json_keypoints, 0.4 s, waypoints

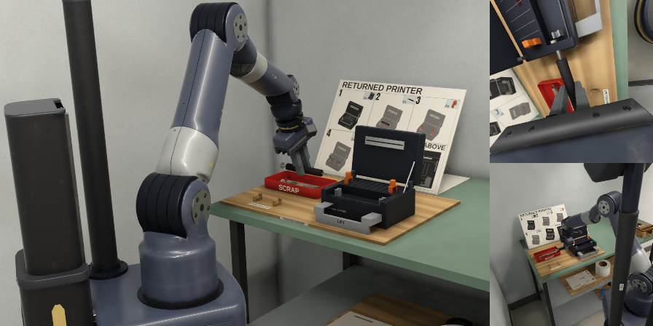R 479 387 119, 29 16 -94, -83 -45 -33, 17. Base. Camera -187 -1214 608, 29 92 -26, 95 -32 -5
{"arm": {"points": [444.3, 367.7, 231.9, 494.3, 395.6, 124.8, 463.8, 379.3, 112.6]}, "base": [0.0, 0.0, 0.000]}

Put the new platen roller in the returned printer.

{"arm": {"points": [533.4, 282.9, 239.7, 553.6, 294.3, 121.6, 536.1, 284.9, 119.3]}, "base": [-0.1, 0.0, 0.000]}
